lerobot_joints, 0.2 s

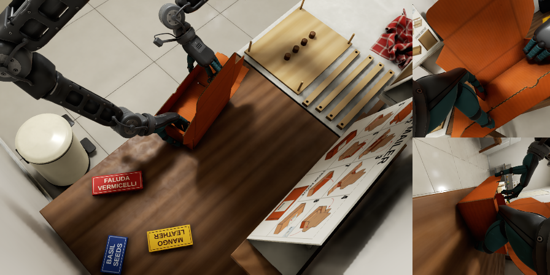R joints -22 56 -54 96 -35 18 -17, 140 -201 20, 57 27 -78, -45 89 -2, 18, tips 15 31 125, 20 63 125, 4 64 125, -13 64 122. L joints -34 6 -75 80 -76 -88 119, -4 -25 66, 13 6 -99, -91 -39 -15, 80, tips 16 1 126, 20 -77 125, 4 -111 121, -12 -82 121. Torso joints 598. Base. Camera 580 -443 1079, -34 27 -90, 53 84 5
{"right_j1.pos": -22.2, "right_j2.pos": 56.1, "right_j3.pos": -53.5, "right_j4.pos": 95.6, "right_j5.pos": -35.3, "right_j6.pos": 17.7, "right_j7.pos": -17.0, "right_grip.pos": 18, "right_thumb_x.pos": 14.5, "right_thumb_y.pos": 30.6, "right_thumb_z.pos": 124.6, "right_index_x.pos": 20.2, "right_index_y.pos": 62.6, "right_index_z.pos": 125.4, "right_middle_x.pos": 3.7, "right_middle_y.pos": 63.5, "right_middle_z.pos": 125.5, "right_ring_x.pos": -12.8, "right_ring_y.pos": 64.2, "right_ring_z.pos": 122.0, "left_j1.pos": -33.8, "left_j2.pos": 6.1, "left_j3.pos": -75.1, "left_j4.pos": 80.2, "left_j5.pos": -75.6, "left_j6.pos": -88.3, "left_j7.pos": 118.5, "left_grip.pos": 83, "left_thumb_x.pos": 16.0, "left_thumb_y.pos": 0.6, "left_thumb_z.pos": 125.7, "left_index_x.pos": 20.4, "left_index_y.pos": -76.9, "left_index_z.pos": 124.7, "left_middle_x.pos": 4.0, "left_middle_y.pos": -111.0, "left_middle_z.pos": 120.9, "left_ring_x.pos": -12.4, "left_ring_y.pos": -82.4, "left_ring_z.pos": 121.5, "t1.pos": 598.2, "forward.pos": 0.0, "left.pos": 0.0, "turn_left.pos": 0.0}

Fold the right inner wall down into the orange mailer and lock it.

{"right_j1.pos": -24.6, "right_j2.pos": 52.9, "right_j3.pos": -49.0, "right_j4.pos": 91.5, "right_j5.pos": -34.8, "right_j6.pos": 21.6, "right_j7.pos": -23.0, "right_grip.pos": 18, "right_thumb_x.pos": 14.7, "right_thumb_y.pos": 30.6, "right_thumb_z.pos": 124.6, "right_index_x.pos": 22.2, "right_index_y.pos": 63.0, "right_index_z.pos": 126.1, "right_middle_x.pos": 3.7, "right_middle_y.pos": 63.2, "right_middle_z.pos": 125.1, "right_ring_x.pos": -12.8, "right_ring_y.pos": 64.3, "right_ring_z.pos": 122.0, "left_j1.pos": -34.0, "left_j2.pos": 6.9, "left_j3.pos": -74.4, "left_j4.pos": 81.2, "left_j5.pos": -73.0, "left_j6.pos": -86.1, "left_j7.pos": 118.0, "left_grip.pos": 67, "left_thumb_x.pos": 15.4, "left_thumb_y.pos": -1.3, "left_thumb_z.pos": 126.0, "left_index_x.pos": 20.4, "left_index_y.pos": -77.0, "left_index_z.pos": 124.7, "left_middle_x.pos": 4.1, "left_middle_y.pos": -90.0, "left_middle_z.pos": 124.9, "left_ring_x.pos": -12.4, "left_ring_y.pos": -82.2, "left_ring_z.pos": 121.5, "t1.pos": 596.1, "forward.pos": 0.0, "left.pos": 0.0, "turn_left.pos": 0.0}
